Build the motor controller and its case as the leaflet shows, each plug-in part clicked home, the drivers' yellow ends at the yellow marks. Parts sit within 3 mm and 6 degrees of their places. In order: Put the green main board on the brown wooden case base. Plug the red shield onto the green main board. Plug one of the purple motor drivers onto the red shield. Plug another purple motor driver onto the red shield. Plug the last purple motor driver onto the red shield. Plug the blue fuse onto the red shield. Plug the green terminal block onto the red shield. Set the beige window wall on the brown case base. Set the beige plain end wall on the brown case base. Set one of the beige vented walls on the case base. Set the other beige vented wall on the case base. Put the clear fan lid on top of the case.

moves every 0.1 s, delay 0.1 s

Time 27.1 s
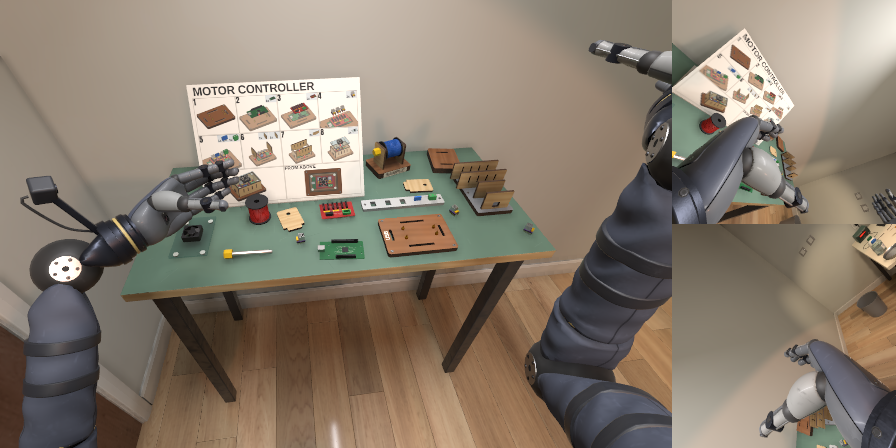C544 R589532352491498600598515510096t515488623i521606624m504606625r487607622l472604602e573610291 L455577350598487517516489402096t515512623i521394624m504394625r487393622l472396602e414632255 E503544

hold
B505500503
B517500510
B533501520
L499503505 B545501528
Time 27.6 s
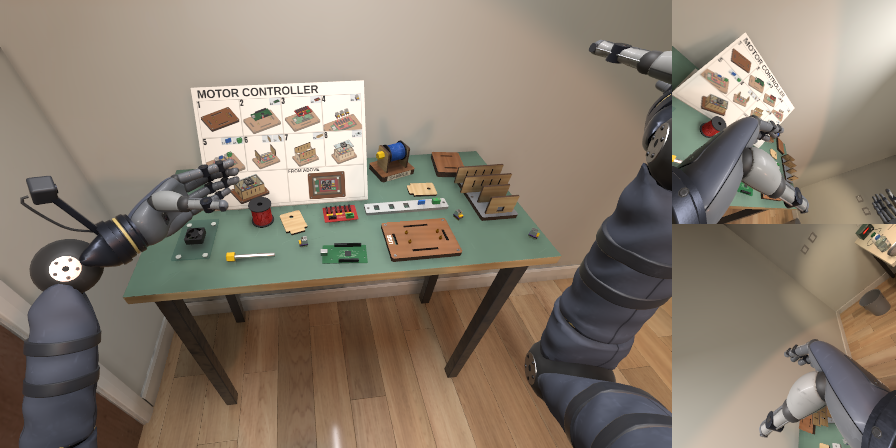C543 R589532352491497600598515510096t515488623i521606624m504606625r487607622l472604602e573610291 L455576350598487517516489402096t515512623i521394624m504394625r487393622l472396602e414632255 E503544

R498503507 B552501531
B553501532
B547501530
B535501522
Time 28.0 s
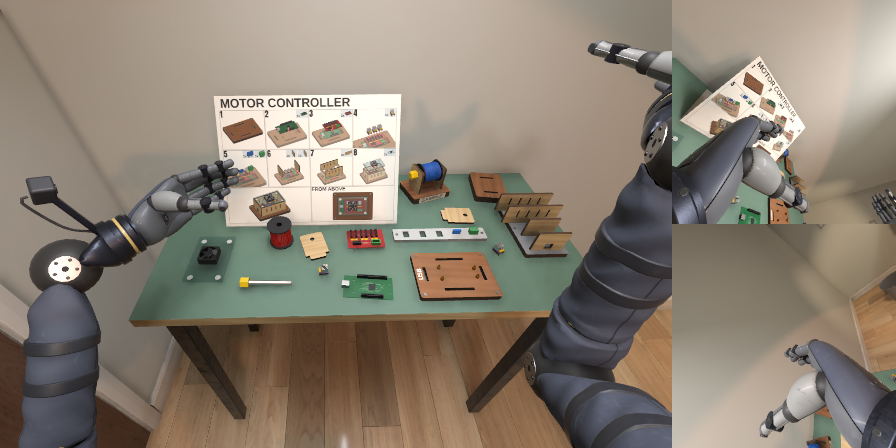C544 R588533352490498600598515510096t515488623i521606624m504606625r487607622l472604602e573610287 L455577349598487517516488402096t515512623i521394624m504394625r487393622l472396602e414632252 E503544

R500498497 B520500512
R501498495
hold
L501498497
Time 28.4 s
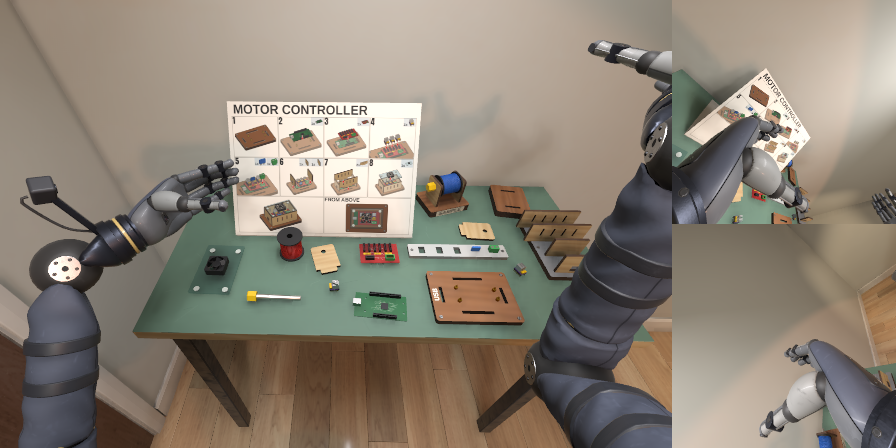C544 R589532352491498600598515510096t515488623i521606624m504606625r487607622l472604602e573610291 L455577349598487517515489402096t515512623i521394624m504394625r487393622l472396602e414632254 E503544

hold
hold
R500500501
hold
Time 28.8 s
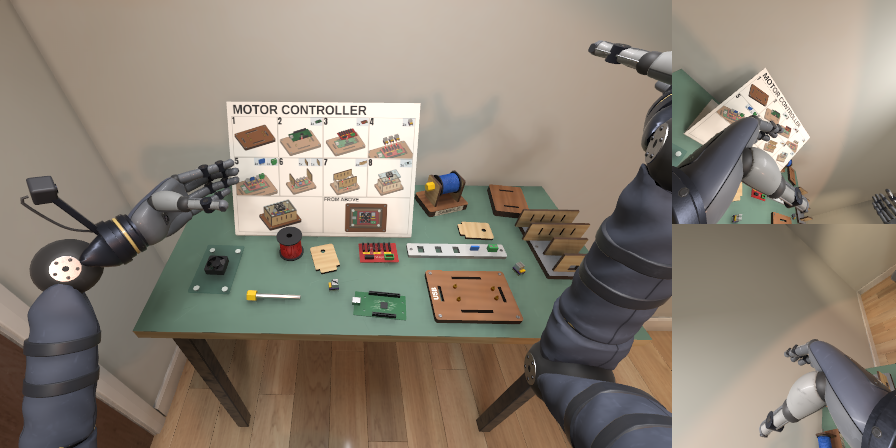C544 R589532352491498600598515510096t515488623i521606624m504606625r487607622l472604602e573610291 L455577349598487517516489402096t515512623i521394624m504394625r487393622l472396602e414632254 E503544

hold
hold
hold
E492501
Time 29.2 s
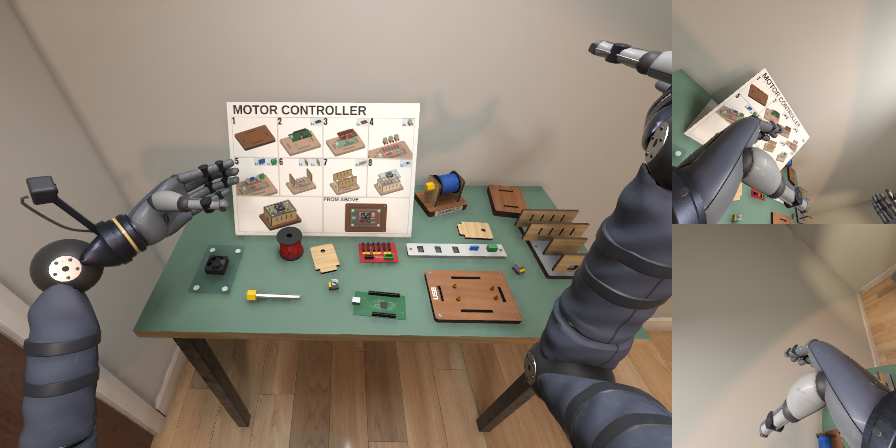C544 R589532352491498600598515510096t515488623i521606624m504606625r487607622l472604602e573610291 L455577350598487517516489402096t515512623i521394624m504394625r487393622l472396602e414632255 E503544

E471503
E447506
E436507
E447505
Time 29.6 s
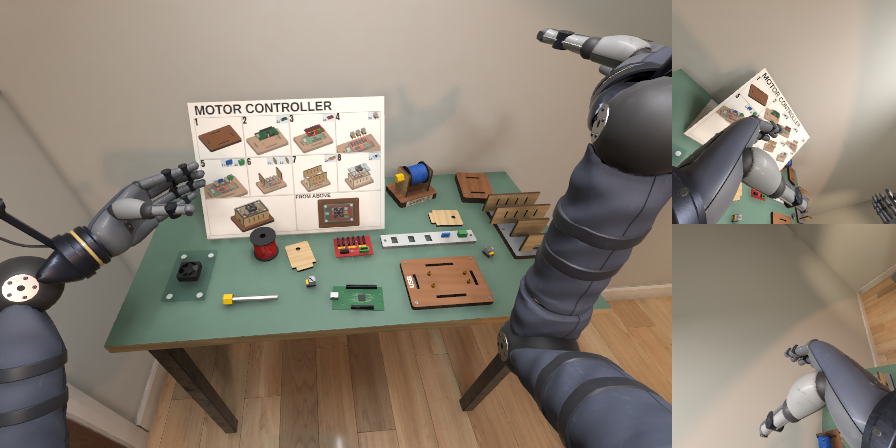C544 R576532361481498598597515519096t515488623i521606624m504606625r487607622l472604602e566610299 L444576345596487527525489404096t515512623i521394624m504394625r487393622l472396602e412632246 E497545

hold
hold
hold
hold
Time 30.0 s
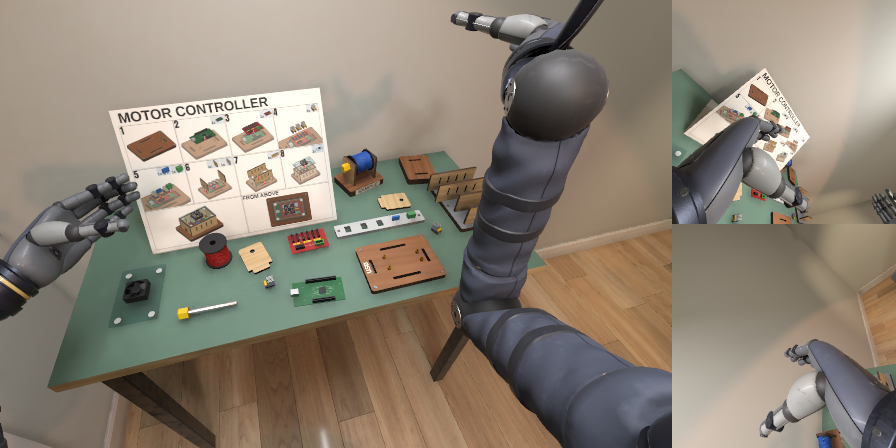C545 R551532373463498593592515537096t515488623i521606624m504606625r487607622l472604602e553609310 L424576333589487543542489410096t515512623i521394624m504394625r487393622l472396602e411631231 E487546

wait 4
Ri501500500r500489501l500498501
Ri502500500m501500500r500458494l502476507
Rm502500500r502436467l506446496
Ri502500500m502500500r503448447l507438468
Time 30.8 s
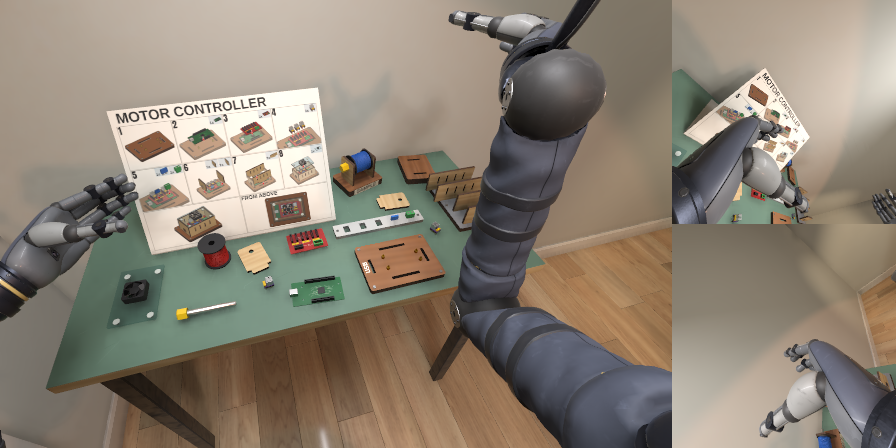C545 R551532373463498593592515537096t515488623i522605624m504606625r487579621l473590608e553609310 L423576333589487544542489410096t515512623i521394624m504394625r487393622l472396602e411631231 E486546

Rr502477454l504461454
Rr501497475l502488462
Rr500500493
Rt500501500i500499500m500499500r500499497l501500495
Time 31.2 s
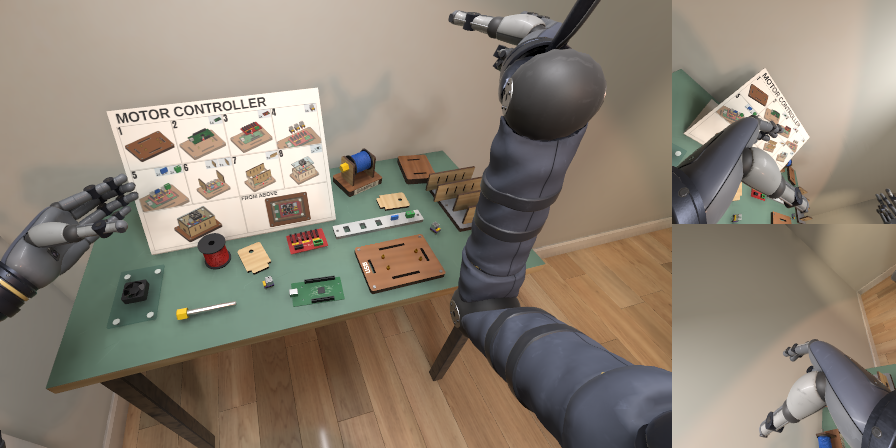C545 R551532373463498593592515537096t515488623i524605624m506606625r490541568l478539563e553609310 L423576333589487544542489410096t515512623i521394624m504394625r487393622l472396602e411631231 E486546

R492501497499499498500t500509501i500488501m500491500l500500498e505500500
R480504492498497496500t500511501i500485501m500488500r500500499e505500500
R473508491497494492500t500515501i500487500m500488500l500500499e502501499
R470512493495491488500t500506500i500495500m500490500e502502499
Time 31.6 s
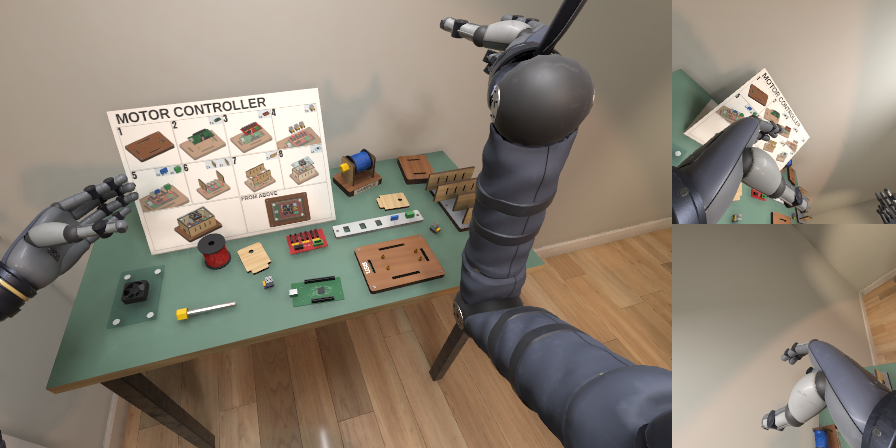C545 R545533371460501592591512539083t515497624i524592625m506597625r490540566l478539560e554609310 L423576333589487544542489410096t515512623i521394624m504394625r487393622l472396602e410631231 E486546

R471514495494490486500t500506500i500498500m500495500e504501499
R475514496494490486500i500498500m500499500e505500499
R478515497493490486500t500508500i500496500m500499500r500500499l501500499e506500499
R479515497493489486500t500501500i500499500m500498500r500500499l501500500e506499500
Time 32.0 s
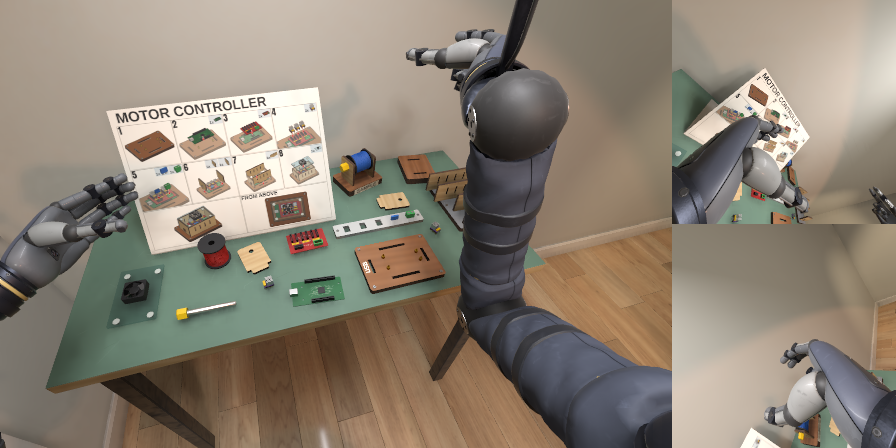C545 R532540369449518584585498552070t515505624i524588625m506591625r490540566l478539560e555610310 L423576333589487544542489410096t515512623i521394624m504394625r487393622l472396602e410631231 E486546

R479516497493489486500i500501500r500501500e507499500
R480516496494490486500r500500501e507499501
R482517496494490486500
R482517496493489486500
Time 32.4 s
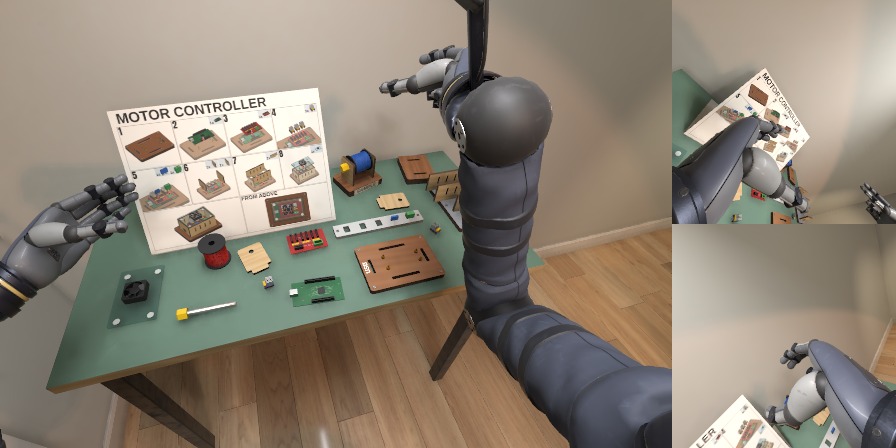C545 R523548367443538573575487565068t515506624i524588625m506588625r490540566l479539560e558609310 L423576333589487544542489410096t515512623i521394624m504394625r487393622l472396602e411631231 E486546

R482517495493489486500e511494503
R483517494494490486500e513494503
R484518494494490486500e508495503
R484519493493490486500
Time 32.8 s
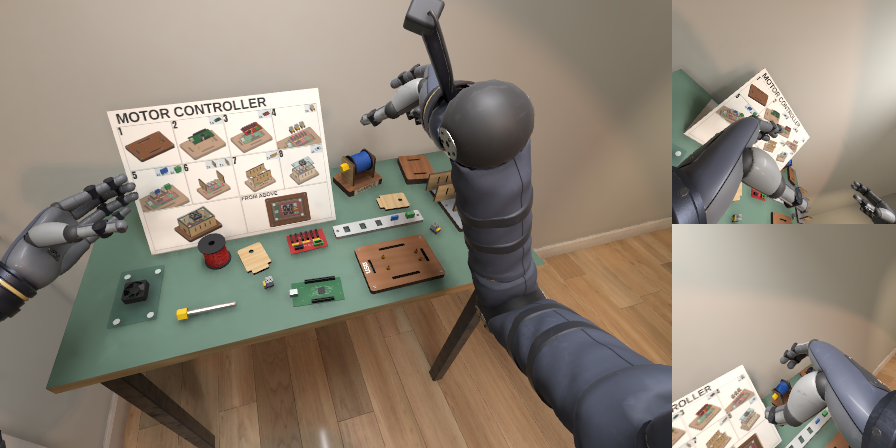C545 R515556364443557559560479577068t515505624i524589625m506588625r490540567l479539560e562608311 L423576333589487544542489410096t515512623i521394624m504394625r487393622l472396602e411631231 E486546

R484519493494489486500
R484520492494489486500
R484521491493490487500
R484522491493490487500
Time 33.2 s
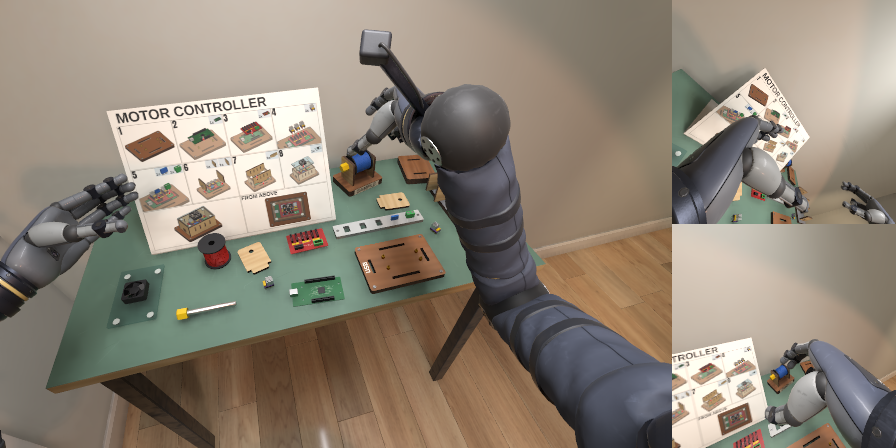C545 R509566360449574544542476588068t515505624i524589625m506588625r490540567l479539560e563606311 L423576333589487544542489410096t515512623i521394624m504394625r487393622l472396602e411631231 E486546

R485523490494490486500
R485524489494490486500
R486525489494489486500
R486527488493489486500
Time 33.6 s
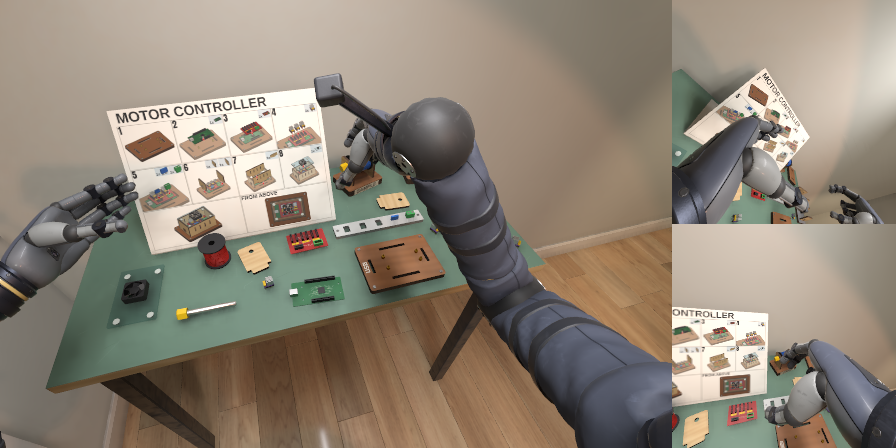C545 R502577355460587530523478595068t515505624i524589625m506588625r490540567l479539560e562606312 L423576333589487544542489410096t515512623i521394624m504394625r487393622l472396602e411631231 E486546

R486529487493490486500
R486531486494490486500e500501499
R487534486494490486500
R487537485493490486500
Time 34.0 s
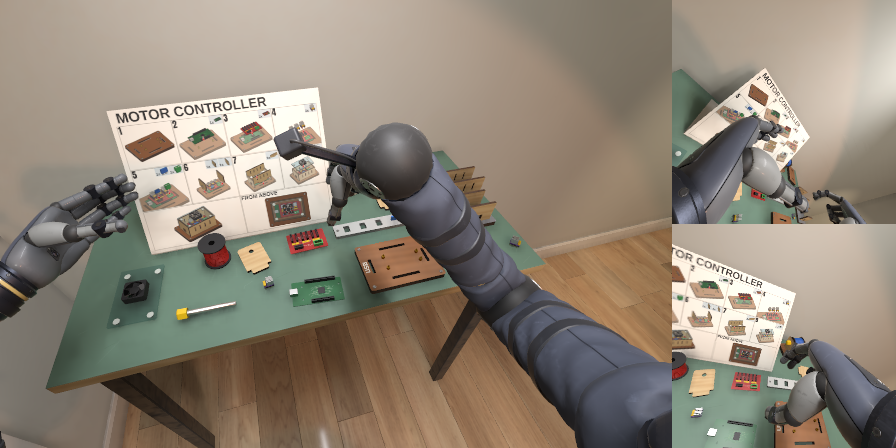C545 R497589350474595517506484599068t515505624i524589625m506588625r490540567l479539560e562607311 L424576333589487544542489410096t515512623i521394624m504394625r487393622l472396602e411631231 E486546

R487542485493490487500
R488547485494491488500
R491549487496492490500
R494548490497494493500
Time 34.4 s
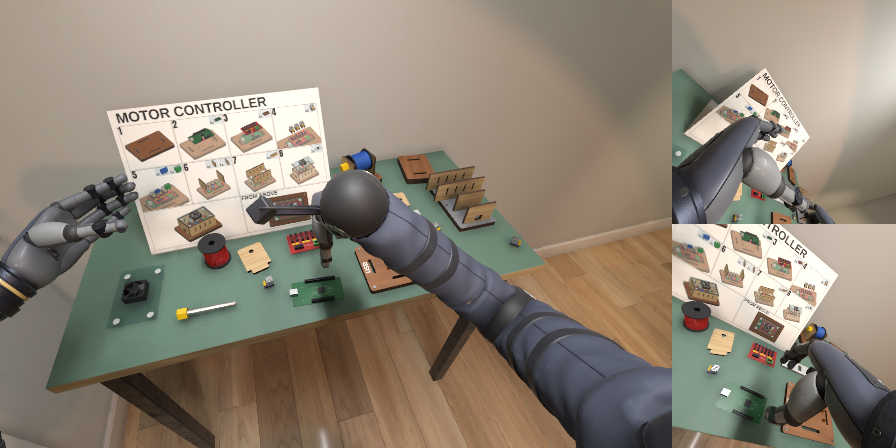C545 R492610342494600504488495599068t515505624i524589625m506588625r490540567l479539560e562611308 L424576333589487544542489410096t515512623i521394624m504394625r487393622l472396602e411631231 E486546

R497541494498497496500
R499532497e510507489
R500520499
R500508500500500500500
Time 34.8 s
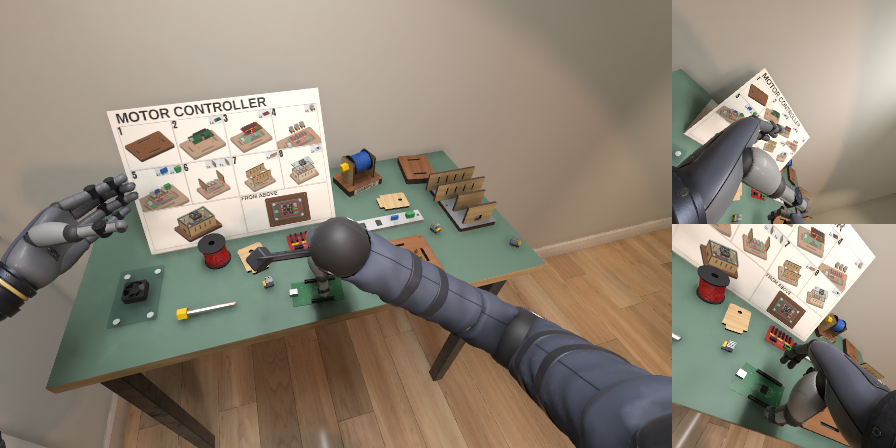C545 R491625340500600501483499599068t515505624i524589625m506588625r490540567l479539560e565616302 L423576333589487544542489410096t515512623i521394624m504394625r487393622l472396602e411631231 E486546

hold
hold
hold
R500501500
R499511500
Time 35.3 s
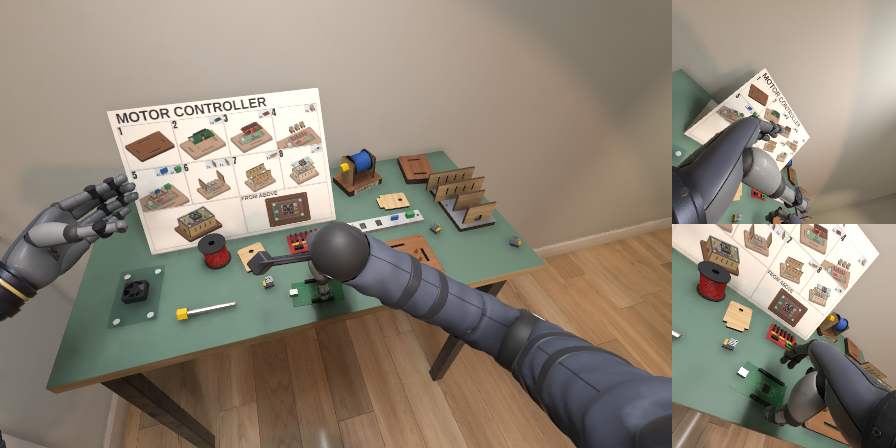C545 R491628340500600501483499599068t515505624i524589625m506588625r490540567l479539560e566616301 L423576333589487544542489410096t515512623i521394624m504394625r487393622l472396602e411631231 E486546

R499521499
R499523499
R500519500t500505500i500495500m500496500
R500512500m500495500
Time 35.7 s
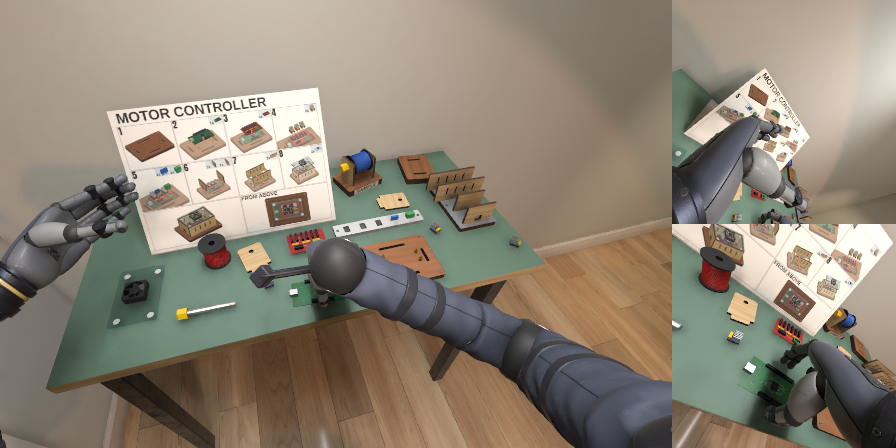C545 R490636340500600501483499599068t515505624i524588625m506588625r490540567l479539560e567618298 L423576333589487544542489410096t515512623i521394624m504394625r487393622l472396602e411631231 E486546

R500505500t500505500i500495500m500495500
R500502500t500505500i500495500m500495500
Rt500505500i500495500m500495500
Ri500495500m500495500
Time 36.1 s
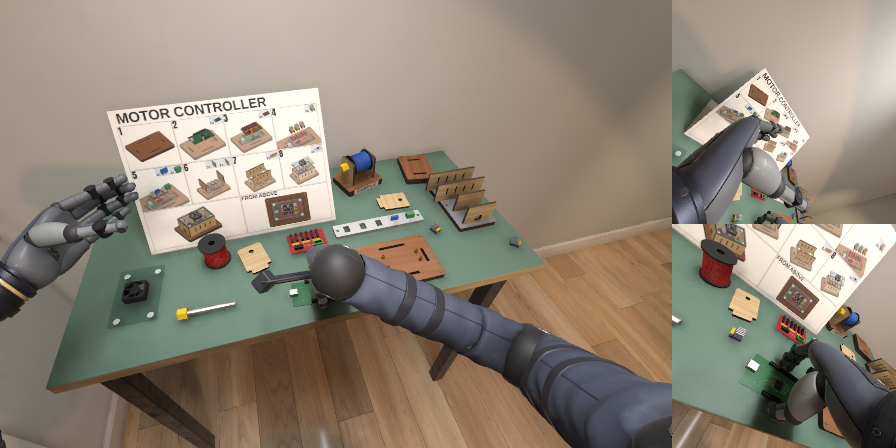C545 R490638340500600501483499599056t515511624i524582625m506582625r490540567l479539560e568619297 L423576333589487544542489410096t515512623i521394624m504394625r487393622l472396602e411631231 E486546

Rt500504500i500495500m500495500
Rt500504500i500495500m500495500
Rt500499500i500499500m500498500
Rt500511499i499496500m500496499r500500498l500500499
Rt501522496i499491498m500491497r500500497l500500497
Rt502531493i499487497m500487496
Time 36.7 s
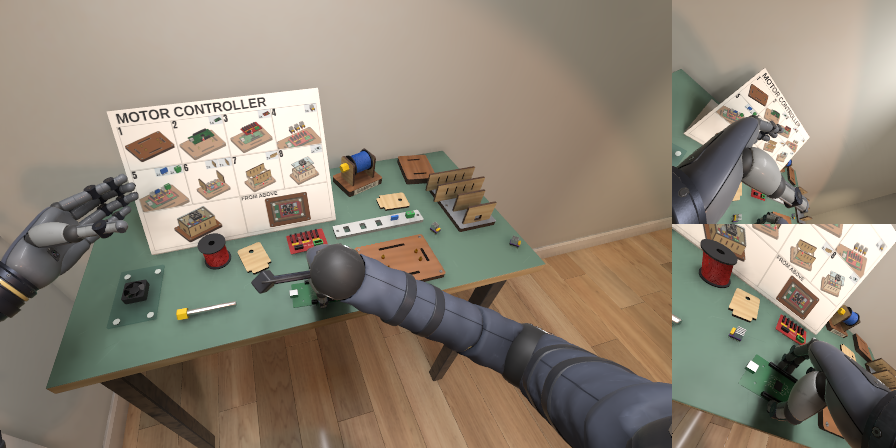C545 R490638340500600501483499599049t515513624i524577625m506577626r490540566l479539560e568619297 L423576333589487544542489410096t515512623i521394624m504394625r487393622l472396602e411631231 E486546

Rt502529494r500500497l501500497
R501498500t502530493i499485497m500485496r500500497l501501497
R502491500
R504482502r500500497l500500498
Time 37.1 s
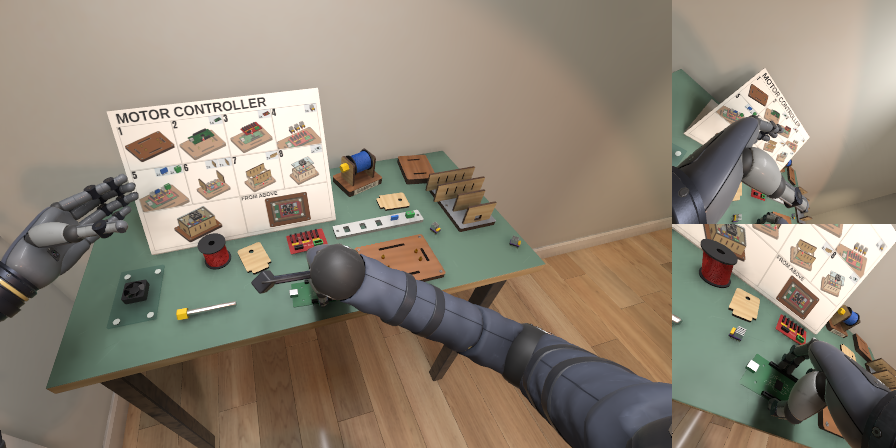C545 R490638340500600501483499599046t515515624i524576625m506577625r490540562l479539556e568619297 L423576333589487544542489410096t515512623i521394624m504394625r487393622l472396602e411631231 E486546

R513475506500499500500r500500497l500500498
R524473510
R533477514500498500500
R539484516500497499500t503529493r500501498l500501498e535484502
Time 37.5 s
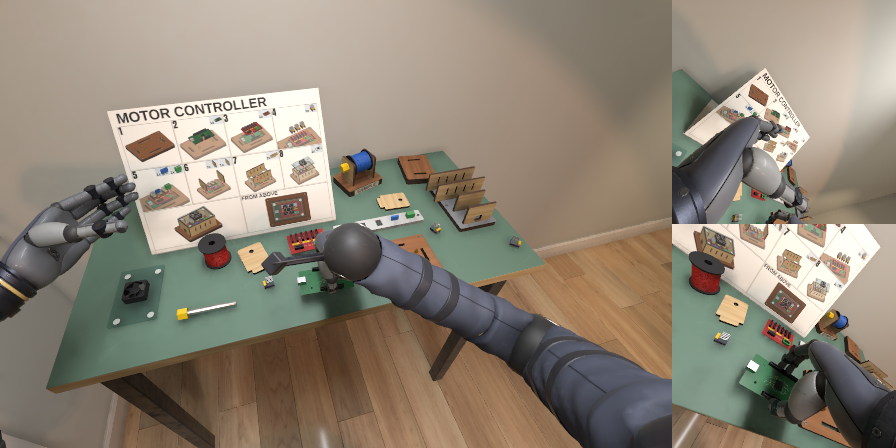C545 R496628342500600502482498598046t515516624i524576625m507577625r490540559l479540553e572616300 L424576333589487544542489410096t515512623i521394624m504394625r487393622l472396602e411631231 E486546

R542489518
R543493519500498499500
R543498518500497500500r499501499l500501499
R542503518500497500500
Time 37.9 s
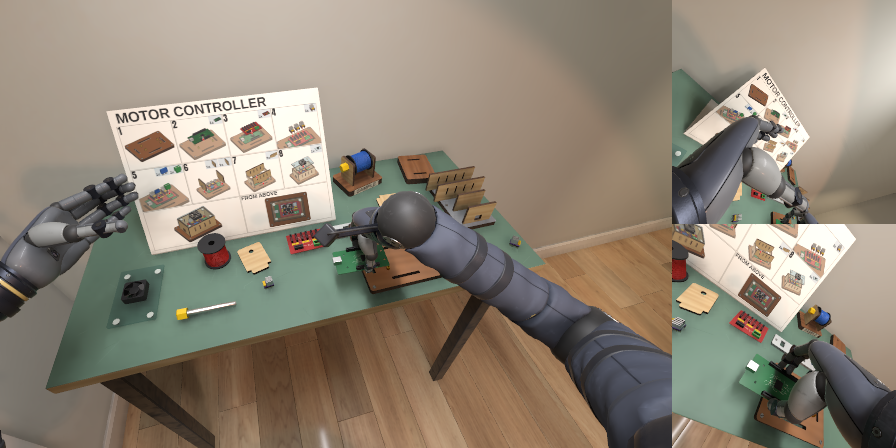C545 R512623349501600502480499598046t515516624i524576625m507576625r490540557l479541552e587609298 L423576333589487544542489410096t515512623i521394624m504394625r487393622l472396602e410631231 E486546

R539508516500498499500
R533511514500499499500r500502499
R520514509
R509515504
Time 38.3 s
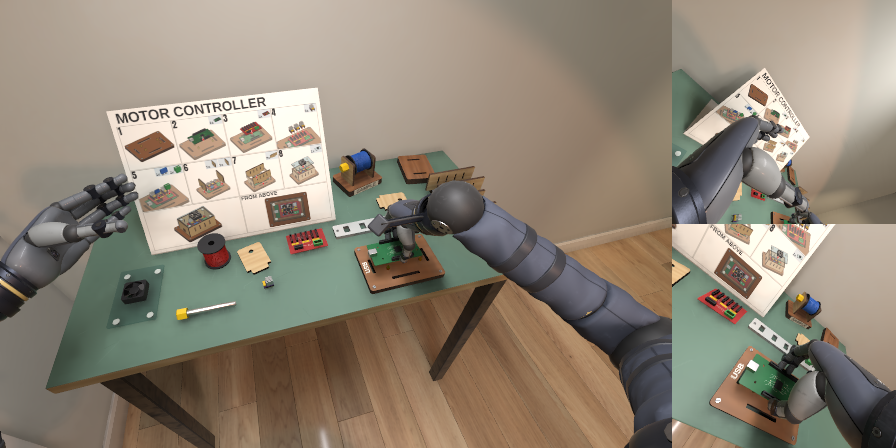C545 R529625356502600501476499597046t515516624i524576625m507576625r490541556l478542551e601604292 L423576333589487544542489410096t515512623i521394624m504394625r487393622l472396602e410631231 E486546

R503510501
hold
hold
hold
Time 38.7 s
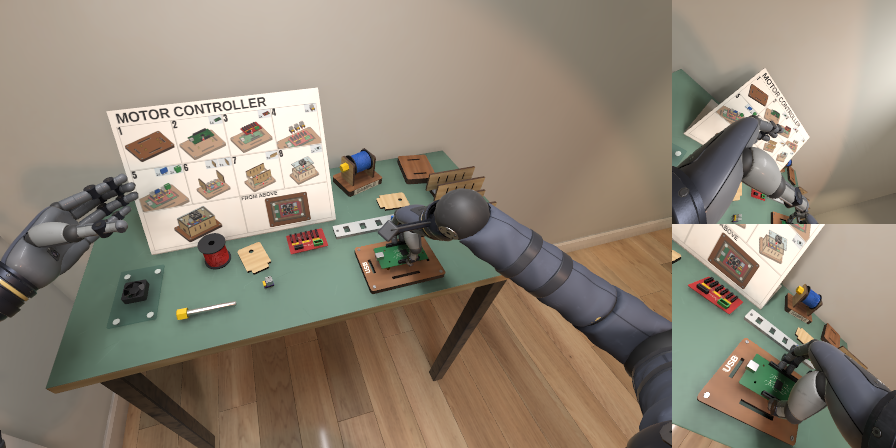C545 R533630358502600501476499597046t515516624i524576625m507576625r490543556l478542551e603604289 L423576333589487544542489410096t515512623i521394624m504394625r487393622l472396602e411631231 E486546

R500499500500499500500
hold
R500500500
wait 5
R499502499499500501500
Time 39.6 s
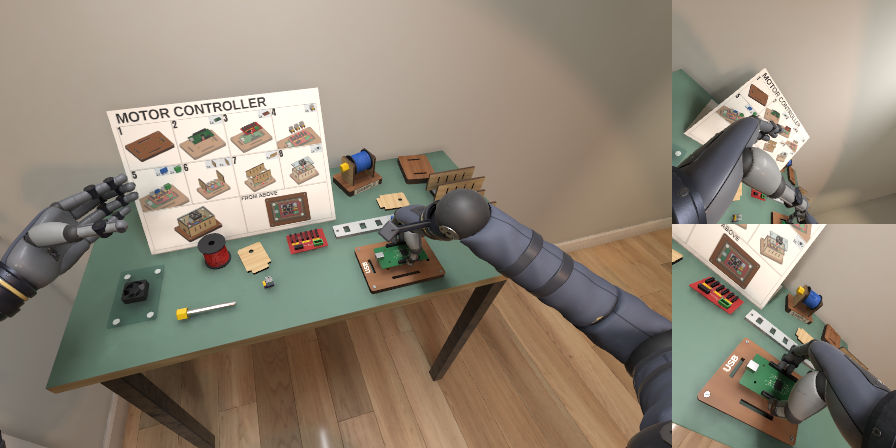C545 R533630358502600501475499597046t515516624i524576625m507576625r490543556l478542551e603604289 L423576333589487544542489410096t515512623i521394624m504394625r487393622l472396602e411631231 E486546

R499504499
R499505499499500501500
R500505499
R500505500
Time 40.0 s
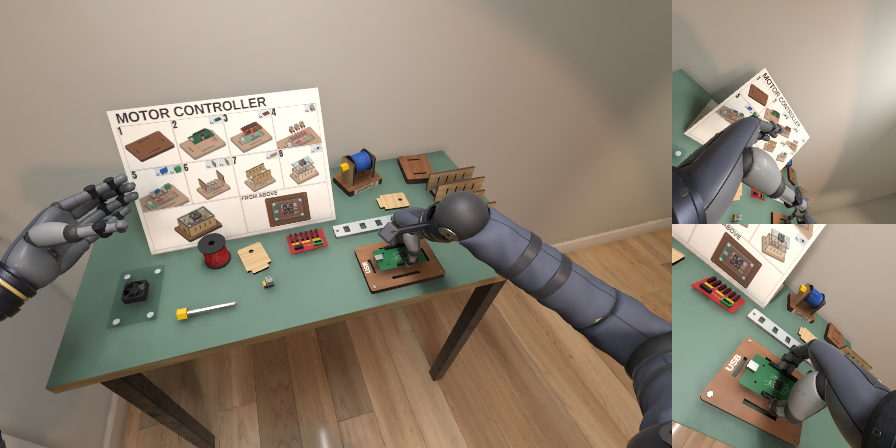C545 R533632357500600500475500597046t515516624i524576625m507576625r490543556l478542551e603605289 L423576333589487544542489410096t515512623i521394624m504394625r487393622l472396602e411631231 E486546

R500505500
R500503500
R500501500
hold
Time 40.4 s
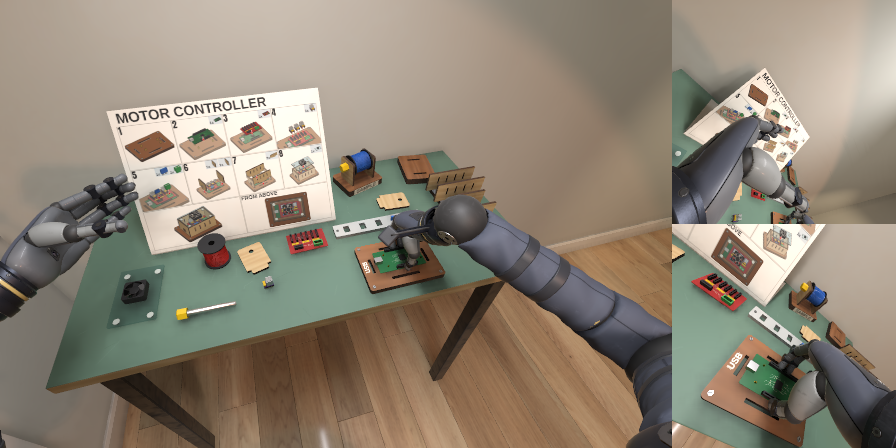C545 R533633357500600500475500597046t515515624i524576625m507576625r490543556l478542551e603605288 L423576333589487544542489410096t515512623i521394624m504394625r487393622l472396602e411631231 E486546

hold
R500500500t502515497i499493499m499492498
R500499500t501500500i500499500m500499500
Rt500499500i500502500m500501500
Rt500498500i500503500m500503500
Rt500497500i500504500m500504500
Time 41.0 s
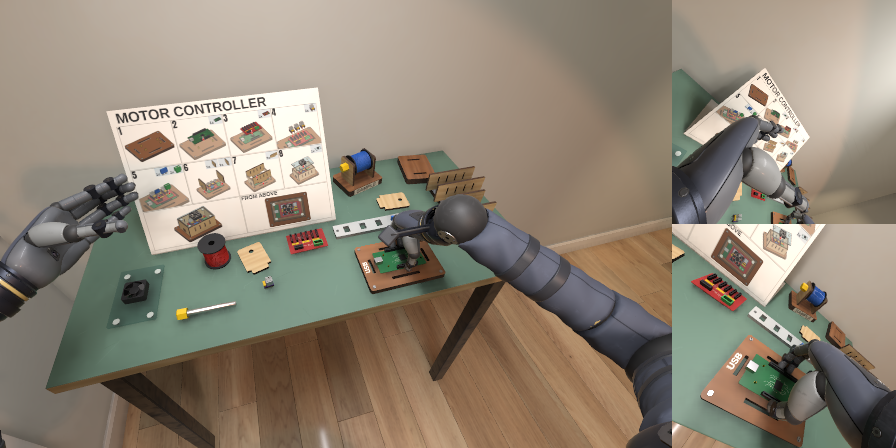C545 R533633357500600500475500597050t515513624i524578625m506578625r490543556l478542551e603605288 L423576333589487544542489410096t515512623i521394624m504394625r487393622l472396602e411631231 E486546

Rt500493500i500507500m500508500r500499502l500499501
Rt500494500r500497503l501497503
Rt500497500m500504500r500498506l501498505
Rr500499504
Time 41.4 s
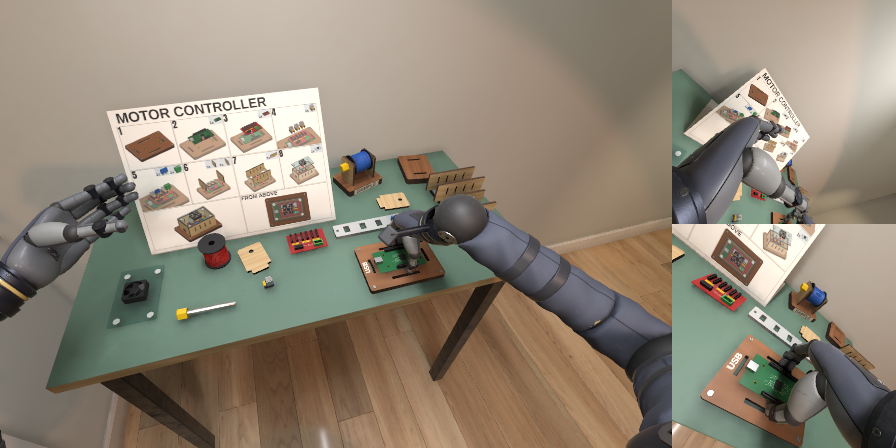C545 R533633357500600500475500597063t515507624i524585625m506585625r490541558l479540553e603605288 L423576333589487544542489410096t515512623i521394624m504394625r487393622l472396602e411631231 E486546

R500495500t500501500l500500503
R500488500r500501504l500501503
R500483500
R500482500l500500502
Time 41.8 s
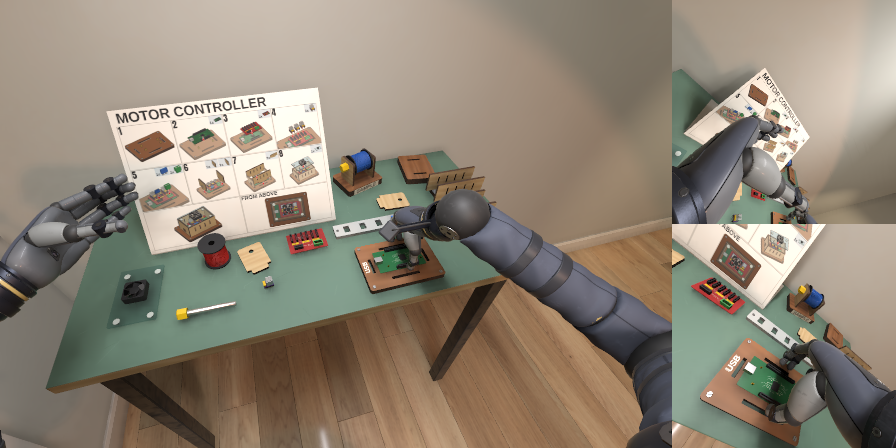C545 R533630357500600500475500597063t515508624i524585625m506586625r490541563l479540557e603605289 L423576333589487544542489410096t515512623i521394624m504394625r487393622l472396602e411631231 E486546

R500486500r500500502
R500493500r500499501l500499501
hold
hold
